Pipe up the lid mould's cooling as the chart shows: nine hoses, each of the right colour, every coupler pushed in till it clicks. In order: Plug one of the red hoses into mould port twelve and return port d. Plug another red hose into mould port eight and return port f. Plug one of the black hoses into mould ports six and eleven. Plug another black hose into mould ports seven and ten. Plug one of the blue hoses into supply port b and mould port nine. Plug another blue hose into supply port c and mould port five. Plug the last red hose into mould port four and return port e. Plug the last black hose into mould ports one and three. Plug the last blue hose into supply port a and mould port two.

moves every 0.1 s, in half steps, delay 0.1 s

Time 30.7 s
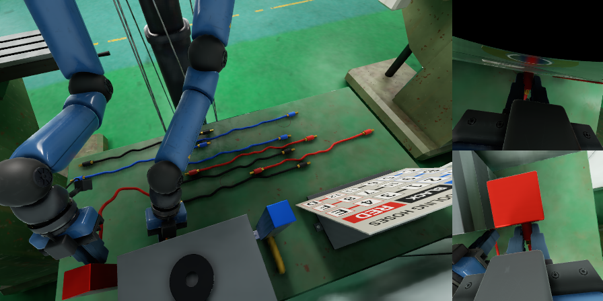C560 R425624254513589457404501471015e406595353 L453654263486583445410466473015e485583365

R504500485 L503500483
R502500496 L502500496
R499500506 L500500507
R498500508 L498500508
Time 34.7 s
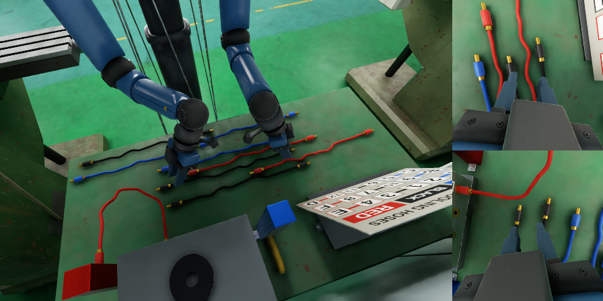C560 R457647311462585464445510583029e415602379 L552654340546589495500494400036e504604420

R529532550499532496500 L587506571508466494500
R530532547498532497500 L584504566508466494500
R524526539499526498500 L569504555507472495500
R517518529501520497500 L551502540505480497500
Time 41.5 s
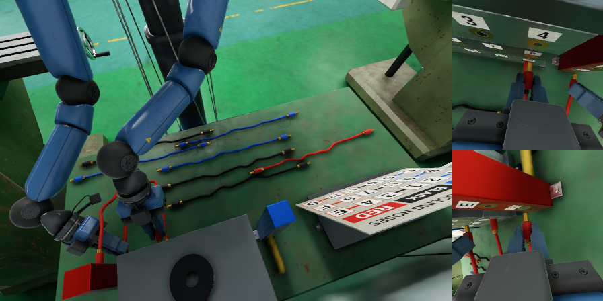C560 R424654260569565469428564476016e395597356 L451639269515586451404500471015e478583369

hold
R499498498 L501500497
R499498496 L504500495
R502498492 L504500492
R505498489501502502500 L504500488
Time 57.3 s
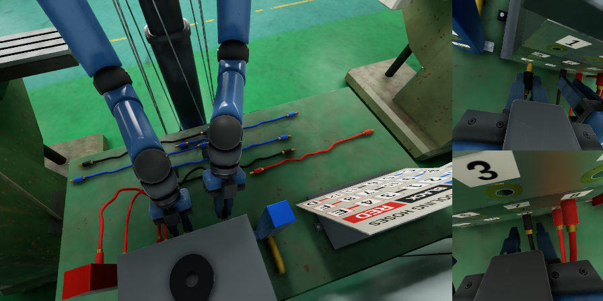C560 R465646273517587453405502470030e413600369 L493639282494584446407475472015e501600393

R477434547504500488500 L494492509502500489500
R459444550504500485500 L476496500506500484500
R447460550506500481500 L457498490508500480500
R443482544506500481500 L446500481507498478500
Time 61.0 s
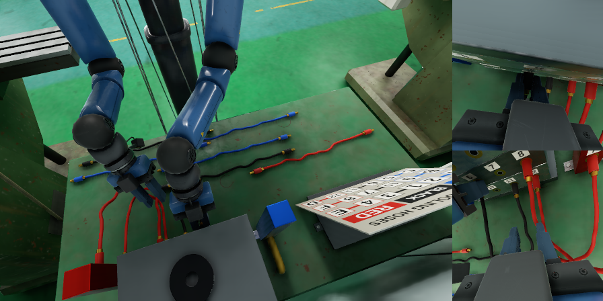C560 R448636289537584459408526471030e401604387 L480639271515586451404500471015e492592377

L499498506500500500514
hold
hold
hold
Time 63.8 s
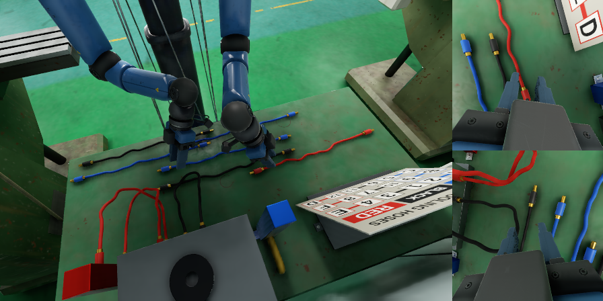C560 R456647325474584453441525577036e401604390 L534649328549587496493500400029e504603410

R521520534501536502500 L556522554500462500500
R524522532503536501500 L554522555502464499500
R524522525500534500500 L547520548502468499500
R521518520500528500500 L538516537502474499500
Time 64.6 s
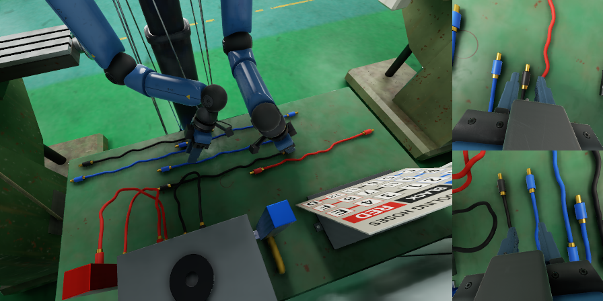C560 R463654333458584466472524593036e414603385 L550656343548587514528500404029e505604413

hold
L500500500500498500500
hold
hold
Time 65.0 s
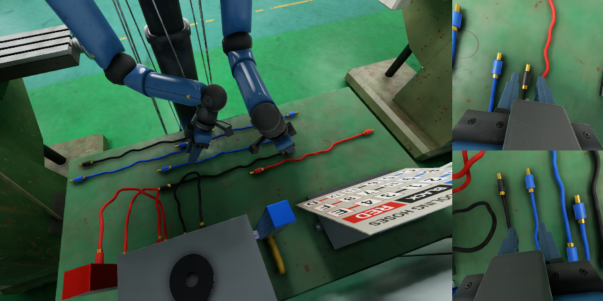C560 R463654333459584466472524593036e414603385 L550656343548587514529500404029e505604413

L501510502
L501524504
L501536504500498500500
L501540504
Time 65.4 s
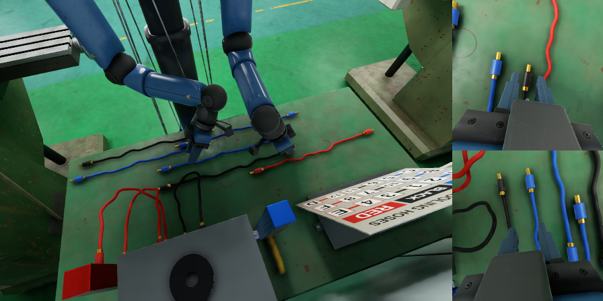C560 R463654333459584466472524593036e414603385 L550661344548587515529500404029e505604413

L499532503
L500522500
L500510500
L500502500
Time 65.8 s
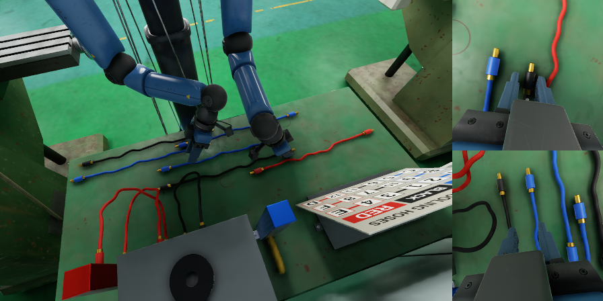C560 R463654333459584466472524593036e414603385 L550666344548587515530500404029e505604413

hold
L500500500500500500471
hold
hold
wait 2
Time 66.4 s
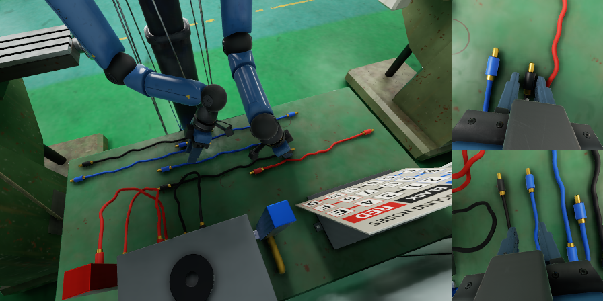C560 R463654333459584466472524593036e414603385 L550666344548587515530500404019e505604413

hold
L498498501
L500490500
R502500499 L504478502
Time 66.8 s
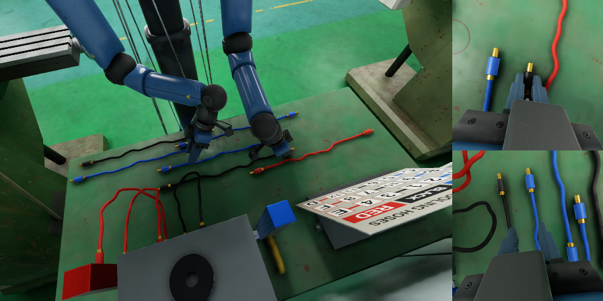C560 R463654333459584466472524593036e414603385 L550665344548587515530500404015e505604413

R509500496503500501500 L519464506
R519498492506500501500 L540454512
R529500485511498502500 L566460518
R537502480515498504500 L586472524502498499500
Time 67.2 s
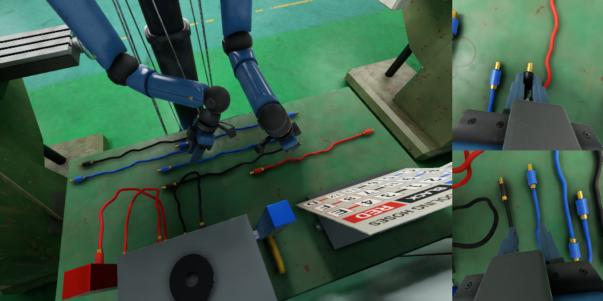C560 R467654331458585470471519594036e419602382 L559657347547587515529500404015e506604414

R539502469519500506500 L595488525
R535504462522500507500 L596500524
R523504463519500506500 L581510522
R510500469513502505500 L560512517
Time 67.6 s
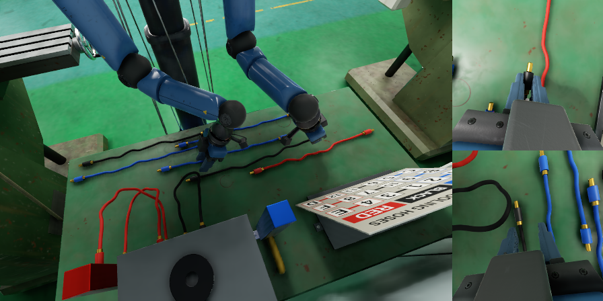C560 R474655324453587483471503596036e432596373 L579656352547587516530501405015e509603411

R504498481507502503500 L533508509
L511504505
hold
hold
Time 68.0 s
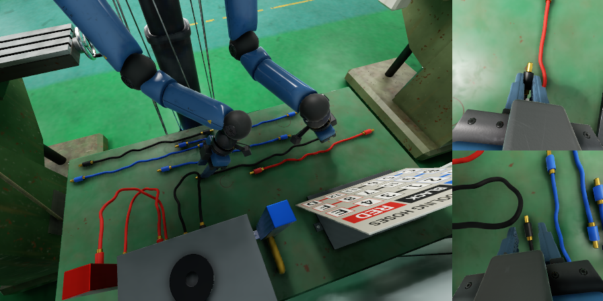C560 R474655321452586486472500596036e434595370 L583657353548586516530500405015e510603410

R500500500 L500500500
hold
R500502500
R499512498502500499500
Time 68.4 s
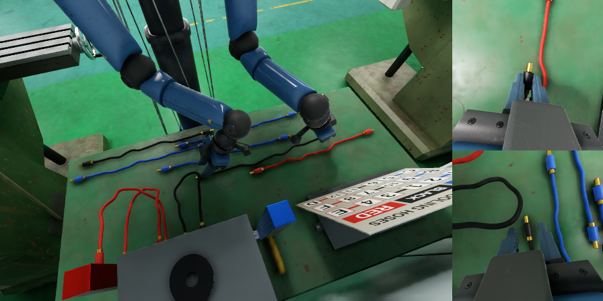C560 R474656321452586486471500596036e434595370 L583658353548586516530500405015e510603410

R501524497
R499534496
R499540496
R501536497
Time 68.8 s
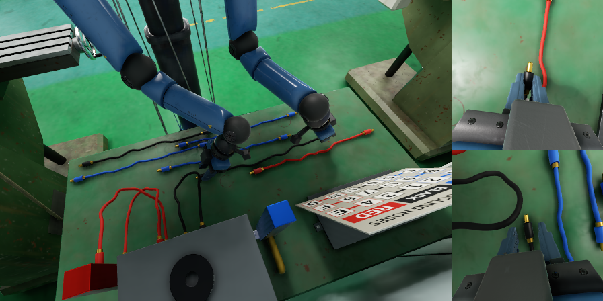C560 R474663320452587486472499596036e436594369 L583658353548586516530500405015e510603410

R500524500
R501510502
R501502502
R500500500
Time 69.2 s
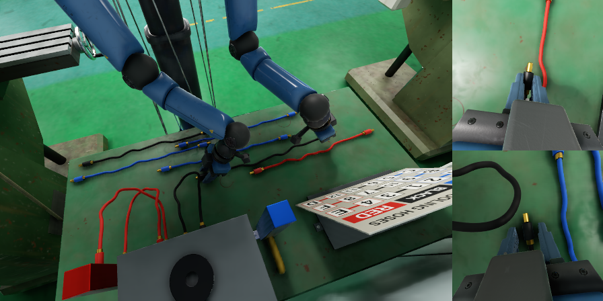C560 R474666320452587486472500596036e437593368 L583658353548586516530500405015e510603410

R500500500500500500464
hold
hold
hold
hold
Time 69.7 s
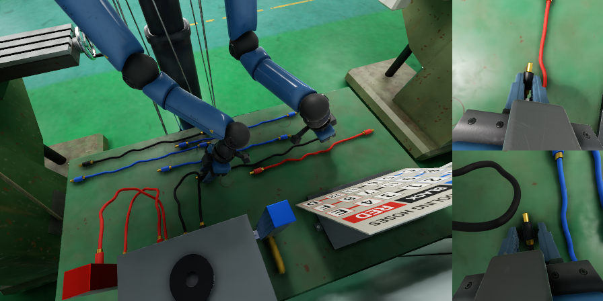C560 R474666320452587486472500596020e437593368 L583658353548586516530500405015e510603410

hold
R498498501
R500488500
R500474500 L500496500
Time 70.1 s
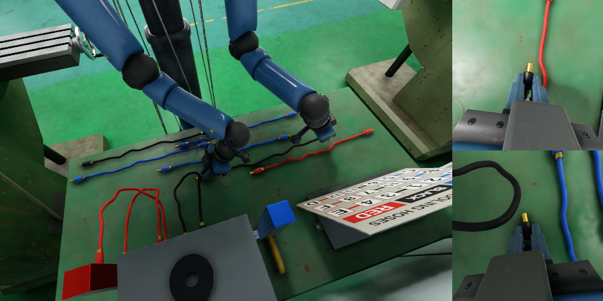C560 R474666320452587486472499596015e437593368 L583658353548586516530500405015e510603410

R500456500 L498490501
R500446500 L497486499
R501460502 L497488499
R501480502 L497492499
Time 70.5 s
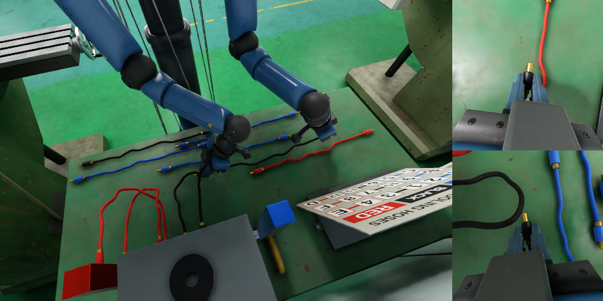C560 R475656320453587486471500596015e435594369 L583656353548586516530500405015e510603410

R502492499
L500498500
hold
hold
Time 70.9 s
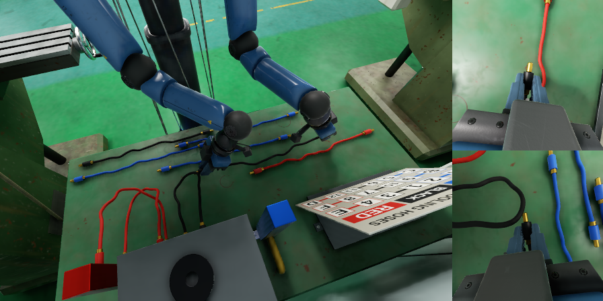C560 R475655320452587486472499596015e435594369 L583655353548586516530500405015e510603411

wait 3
L498498501
hold
hold
R496498508499494498500 L501494494497504502500
R493498514499486498500 L501488487493510505500
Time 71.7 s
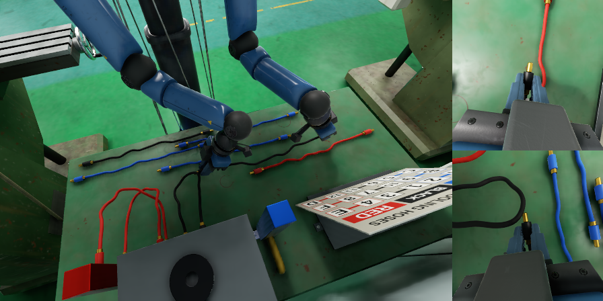C560 R475655321453587485470500595015e434595370 L583654353548587514529500404015e510603411

R487498521499478498500 L497484478487518506500
R482494527499472496500 L487482467483524507500
R478486525498468497500 L471484457480528509500
R479478519499468498500 L453488449479530512500
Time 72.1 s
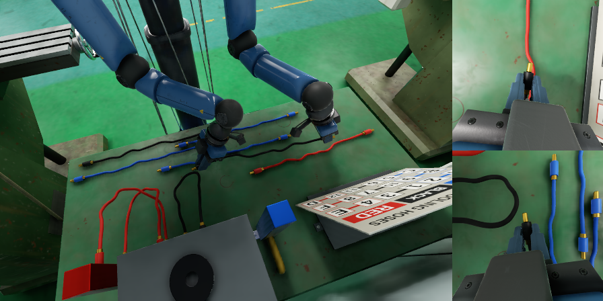C560 R471653326459588475451502587015e424600378 L580651346544590496513489401015e509604413

R480474509500468500500 L440494447479528512500
R480472499501468502500 L429498442479528512500
R482470491501468502500 L419500441479530512500
R483470482498470501500 L413502440479530512500
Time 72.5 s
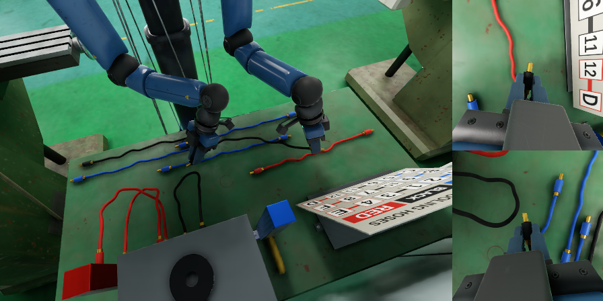C560 R467647326466588466431501572015e416602383 L565650333532591473492474404015e505604418

R485472474498470501500 L413502440477528513500
R485474467500470500500 L413502443477528513500
R486476461500470500500 L413502443479530512500
R490480456498468501500 L415502442479530512500
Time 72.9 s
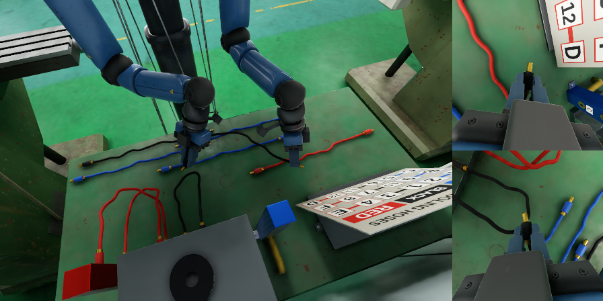C560 R463641319475588459416501554015e411603384 L545651320516587453474458413015e503604421

R491484451498468501500 L415500442477528513500
R493486447498470501500 L416500444477528513500
R496490445498470501500 L417500445479530512500
R498492443500468500500 L417496445479530512500
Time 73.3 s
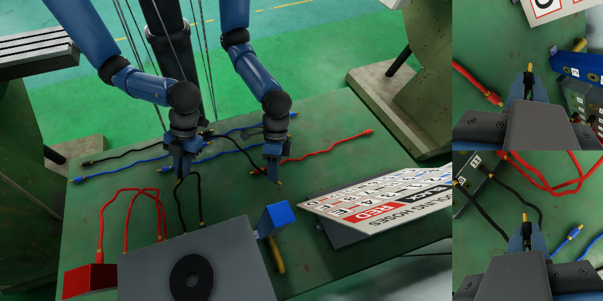C560 R462638307485587453405501532015e409603383 L526651307497578438461442429015e504604420

R499496442500468500500 L415496447479528512500
R503498440498470501500 L414498445479528512500
R505502441498470501500 L414498445479530512500
R507504439500468500500 L415500447479530512500
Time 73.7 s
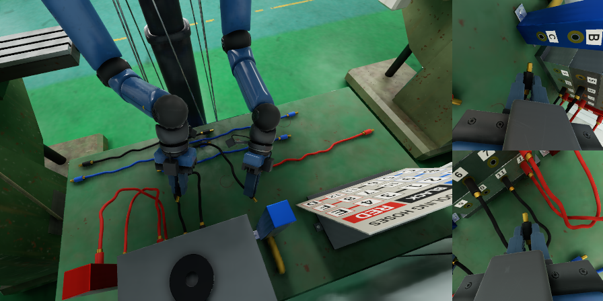C560 R462638294496587451400500508015e410603379 L507650295475567430453428449015e505604415

R507504439500468500500 L415502447479530512500
R507502442500470500500 L413504448479528512500
R506504445498472501500 L417508450479528512500
R506504448498474501500 L425512454481526511500
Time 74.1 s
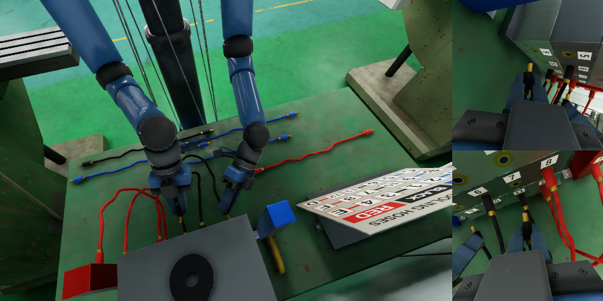C560 R464639281508587451401500484015e413601373 L488652284454552428450418472015e505602404

R503502459500478500500 L441512463486520507500
R502500472500484500500 L458512473492514506500
R502498484499492498500 L475508485495508503500
R501500494500496500500 L488502493497504502500
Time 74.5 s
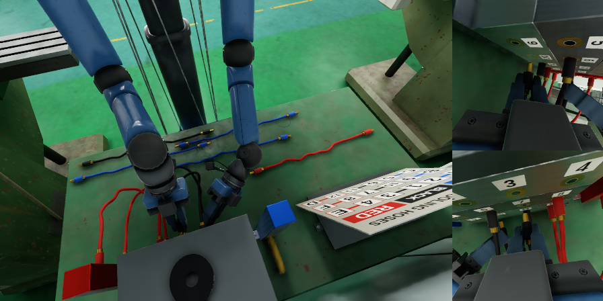C560 R464640273514587453404500471015e414600368 L478654277444544430452414484015e505600393

hold
hold
hold
hold
R501498497 L501500497
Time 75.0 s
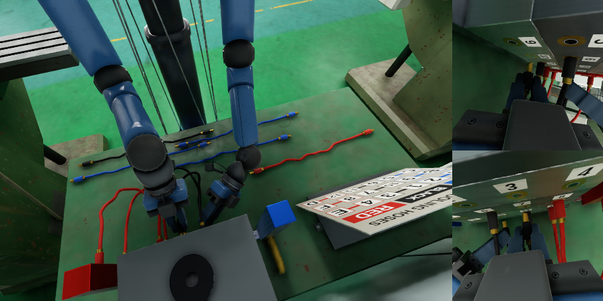C560 R465640273514587453404499471016e414600368 L478654277443543430452413485015e505600393

R501498494499502498500 L503498493
R502498492 L505498489
R504500488499500498500 L505500487
R506500484 L506498484
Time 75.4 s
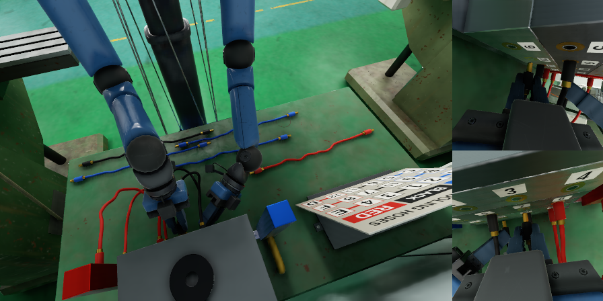C560 R465639272514587452404500471015e415599367 L478654275443543430452413485015e506599390

R506500481 L505498479
R508498476 L508500476
R510498469 L510500469
R511498463 L511500463500500500500
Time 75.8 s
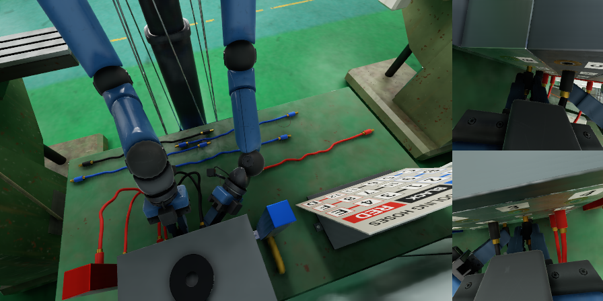C560 R466640268514587453404500471015e417598363 L479654272443543430452413486015e507596384

R513498459 L513500459
R513500459 L512500458499496498500
R511498466
hold
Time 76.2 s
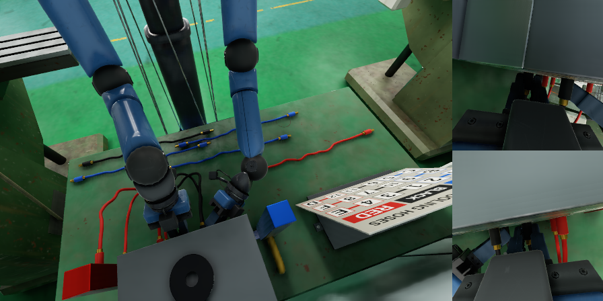C560 R466640267514588455404500471015e418596360 L480654271441544432452414486015e507594380

hold
R508498476 L508498476
R504498485 L504498485
R501498497 L502498496
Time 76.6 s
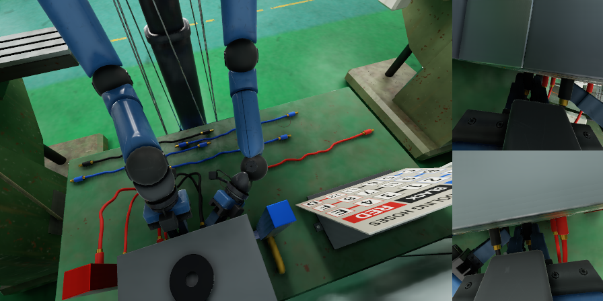C560 R466640267514588454404500471015e418597361 L480654271441544432452414486015e507595382

R498498508 L499498506
R498498508 L498498508
R498498508
hold
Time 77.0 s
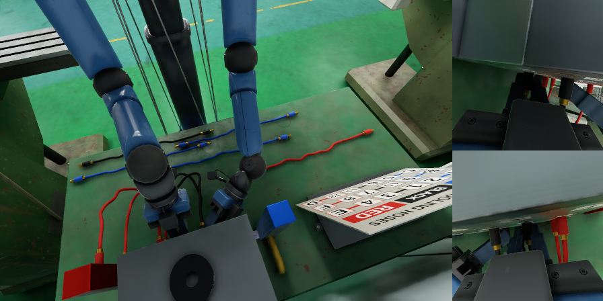C560 R466640267515587452404500471015e416598363 L480654271443544430452414486015e507597385

hold
R498498508500500500514 L500498507500500500514
hold
hold
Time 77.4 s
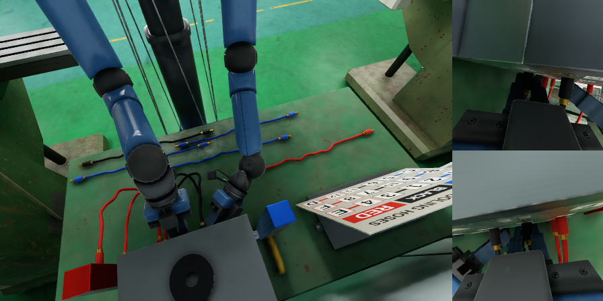C560 R466640267515586452404500471015e416598364 L480654271443544430452414486015e506597385

hold
hold
hold
R498494504 L503498505
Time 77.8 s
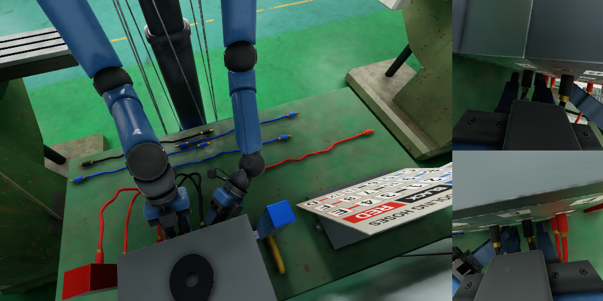C560 R466639269515586452404500471029e416599364 L479654272443543430452414486029e506597386

R497488507 L510496510
R495478513500502500500 L519490524502498499500
R491470526500508500500 L529484536505492497500
R486470536500516500500 L537484547509486496500
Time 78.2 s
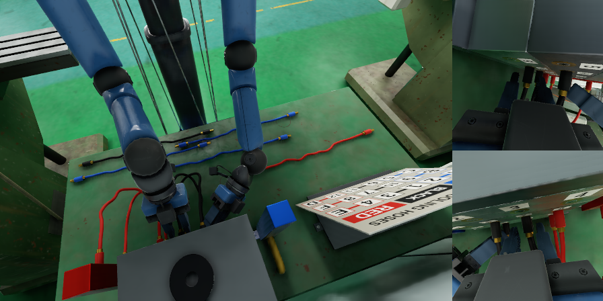C560 R465636270514586452404500472029e415599367 L483652275444545430451414484029e507600394

R481480540499524498500 L543490556514480493500
R478490539499530498500 L544496557519474489500
R478498539499532498500 L546500556521472488500
R480500538499532498500 L546502553519472489500
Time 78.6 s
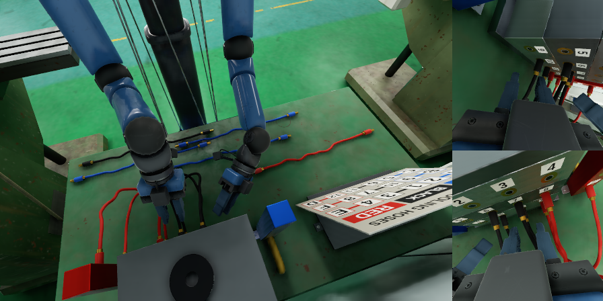C560 R461632279505586449400501492029e413601373 L492651288460557428450421465029e505603410

R481500540501532497500 L547504555519470489500
R481502540499534498507 L547506558521470488507
R480502542499534498500 L547506558521472488500
R480504542499532498500 L547506558521472488500
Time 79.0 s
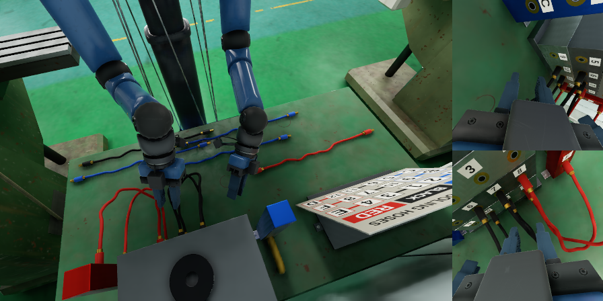C560 R456632288494585449402503517029e410603378 L503651300481570432454432443029e503604421

R480506542499532498500 L547506558523470487500
R480508545501532497500 L547506558523470487500
R482508544501532497500 L547506558521472488500
R482510544499532498500 L545508559522472490500
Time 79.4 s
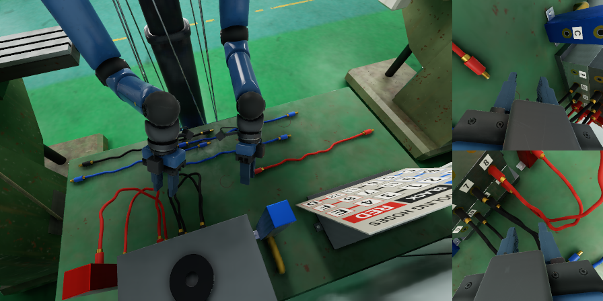C560 R452634298483585451409506541036e408603383 L514652313502581442464447424036e503604428

R482512544499532498500 L547506558522470490500
R482514544499532498500 L546506561523470487500
R482516544499534498500 L546506561523472487500
R480520542501534497500 L545506559521472488500
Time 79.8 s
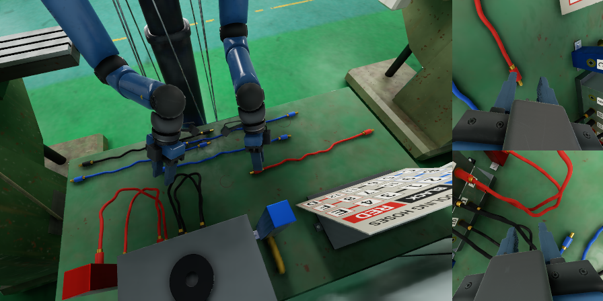C560 R448637308472585455422507562036e405604386 L524653327521589458479463410036e502603431

R482524541501532497500 L545506559521472488500
R482526541499532498500 L546506561524472489500
R483528538499532498500 L546504561524472489500
R483532536501532497500 L545504559523472487500
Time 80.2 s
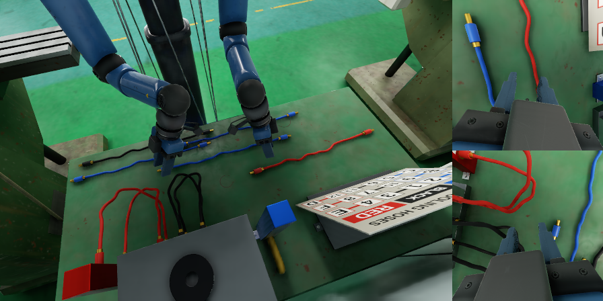C560 R444642317464585463441509580036e403604388 L535654340536591479497479402036e502603432

R485538535501532497500 L543506560524470489500
R484540533499532498500 L542504558522472490500
R486540529499530498500 L540504555519474489500
R489534522501524497500 L530504545516480492500
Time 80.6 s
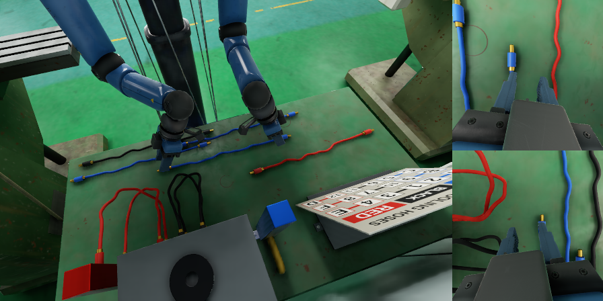C560 R440651325457586472462511592036e402604389 L544655353545589502517494402036e501604430

R493522514499516498500 L519502528513486494500
R497512507 L509500513
R499504503500502500500 L503500505502498499500
hold
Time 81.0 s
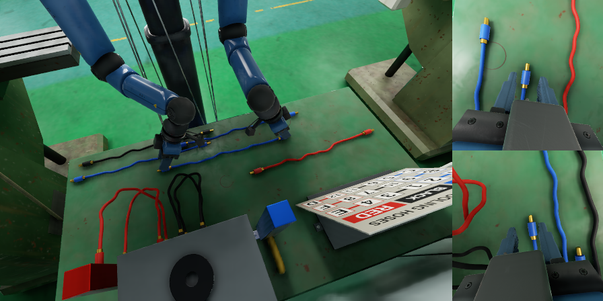C560 R439655328455586476472512595036e402604389 L548655359548587513526500403036e501604429

hold
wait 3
L501500497
hold
hold
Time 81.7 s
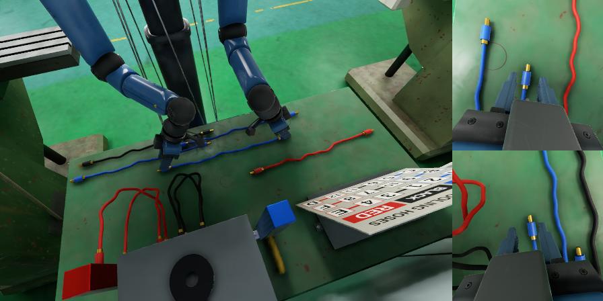C560 R439655328455586476472512595036e402604389 L548656359548587513526500403036e501604429

hold
R500512500507500500500 L501510502500498500500
R500524500514500503500 L501524502
R498536501515502504500 L501534502500498500500
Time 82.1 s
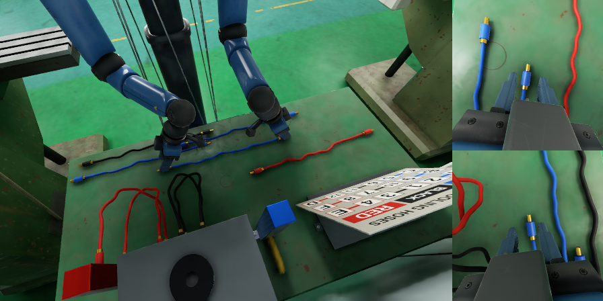C560 R439658328454587481472507596036e403604388 L548658359548587513527500404036e501604429

R498542501512502504500 L501538502
R500534500507500503500 L500532500
R500524500 L500522500
R500514500 L498512501
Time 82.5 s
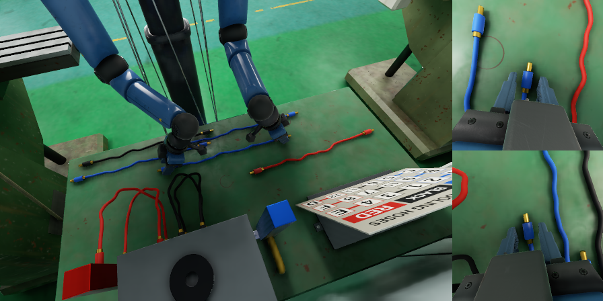C560 R439665328452587486473500596036e406604386 L549665359548587514528500404036e502604428

hold
L500500500
R500500500500500500464 L502500499500500500464
hold
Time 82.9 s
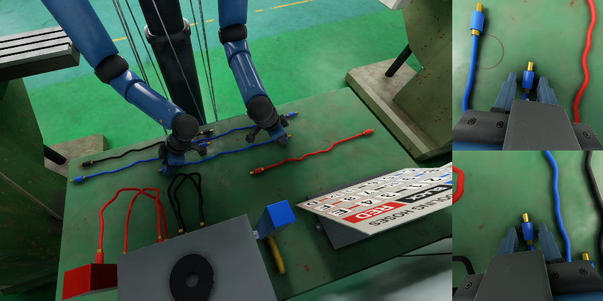C560 R439666328452587486473500596036e406604386 L549666359548587514528500404036e502604428

hold
hold
hold
hold
